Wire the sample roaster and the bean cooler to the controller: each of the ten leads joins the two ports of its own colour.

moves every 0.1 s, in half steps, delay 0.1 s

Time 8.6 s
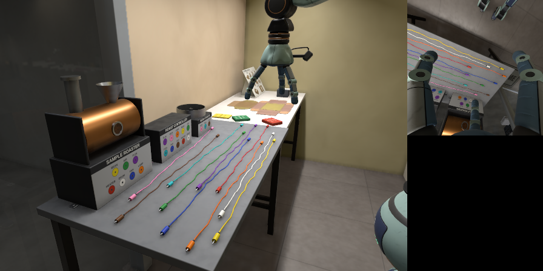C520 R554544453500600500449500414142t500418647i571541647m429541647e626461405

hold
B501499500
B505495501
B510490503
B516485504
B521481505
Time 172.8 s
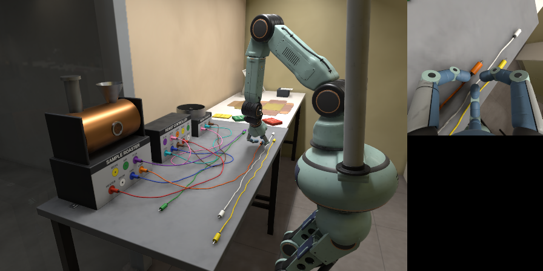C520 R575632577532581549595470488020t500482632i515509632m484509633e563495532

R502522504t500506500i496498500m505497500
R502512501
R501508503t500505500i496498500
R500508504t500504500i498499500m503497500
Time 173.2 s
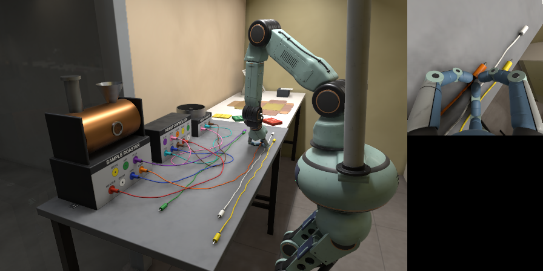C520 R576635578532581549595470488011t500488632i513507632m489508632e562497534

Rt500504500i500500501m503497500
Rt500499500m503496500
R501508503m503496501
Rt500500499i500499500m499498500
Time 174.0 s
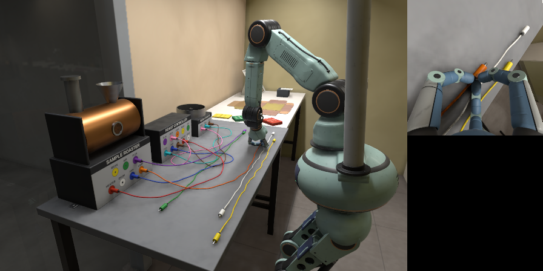C520 R575634578530581550595471489005t500489632i511506631m493506632e563497533

R470442509508486510500t500504498m503496497
R452436512507474512500
R439440513506466513500t500503499m502496498
R431448511504464512500t500503498m503496497
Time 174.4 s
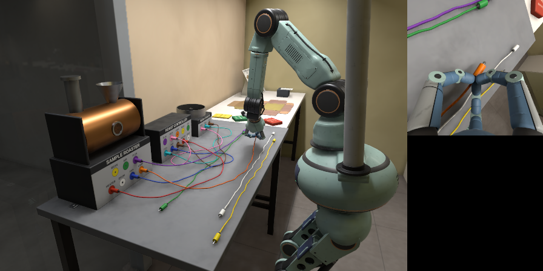C520 R565621581514580558598480504003t500490632i509505630m493506632e568486526

R424456503503462509500t500504498i499499499m504495496
R420462499505462508500i499500500m503496497
R422466492503462507500
R422470488503460507500i499499500m504495496
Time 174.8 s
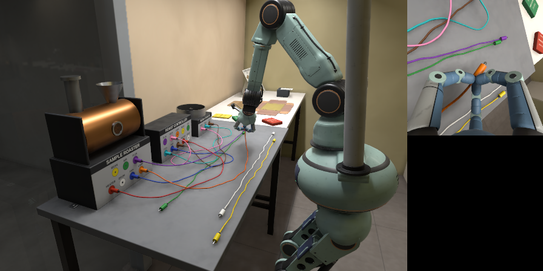C520 R548613581493579561594485531003t500491632i508505630m493507632e571480520

R422474481501460506500t500505497i498499499m505494495
R424476475501462503500i497498499m506493495
R425480469501462503500t500506497i496498498m507493494
R429482466502460501500t500507496i496498497m508492493
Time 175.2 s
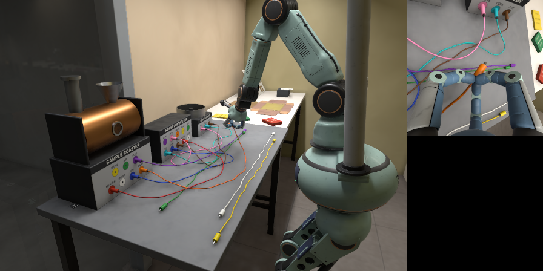C520 R531607575474578557582487556001t500491632i507504629m493507633e571478515

R428486463503460499500i496498497m509492493
R429488459501460498500
R431492456501462498500
R433494457502462497500
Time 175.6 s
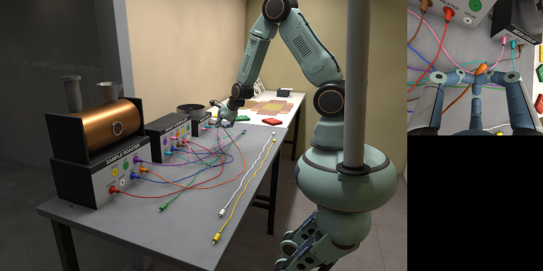C520 R515605566459578548562484577001t500491632i507504629m494507633e570477512

R431498456503460495500t500506496i497499498m507492493
R431500456504462493500t500507496i496498498m508492493
R430508457506462494500i495498497m509492492
R427514462506462494500t500505497i498499499m506493495
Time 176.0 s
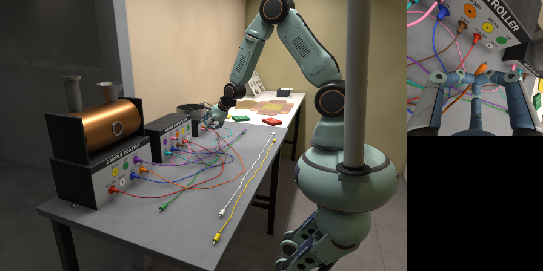C520 R500605556451578538537479591001t500492633i507504630m494507633e565479509

R421524471507462493500t500506496i497498498m507492494
R423530484510466492500t500507496i496498498m508492493
R434530496509472494500t500508495i495497497m509491492
R452526505508480495500
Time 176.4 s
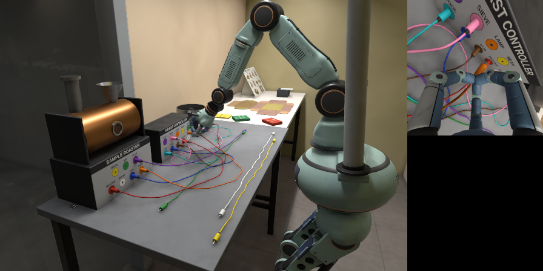C520 R485610551447579531514472595001t500492633i507504630m494507633e559484510

R472514506506488499500i495497496
R487504506t500506496i497499498m507493494
hold
R499500502
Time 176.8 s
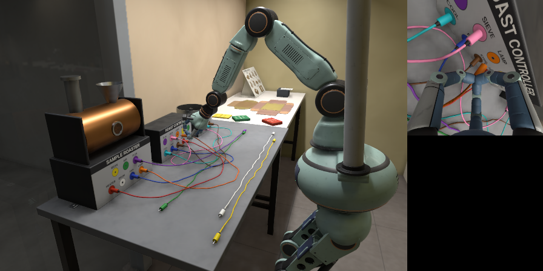C520 R480613553446579529507469595001t500492633i507504630m494507634e554489512

hold
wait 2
R489498502500514500500
R478496505500526500500
R480498501500520500500
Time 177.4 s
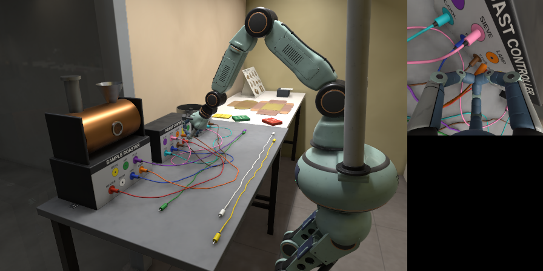C520 R478613553448579533513469594001t500492633i507504630m494507634e553490510

R489500502
R492500505
R490498505
R484498506
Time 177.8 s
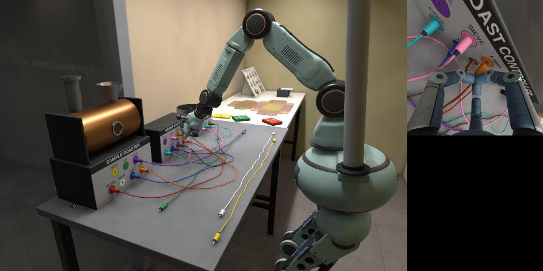C520 R476613554450579536519469593001t500492633i507504630m494507634e552491510

R479498510i496498497m508492493
R478500512t500507495m509492492
R475500513t500508495i495497497m510491492
R478502512
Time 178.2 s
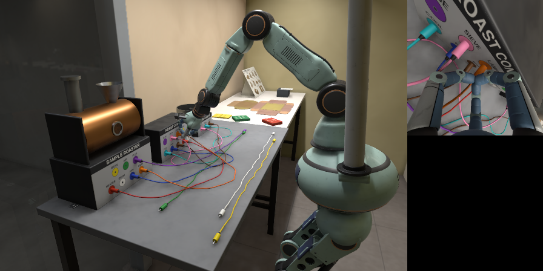C520 R474612555450579536519469593001t500491633i506503630m493506633e551492510

hold
R487500509
R498500503
R502500501
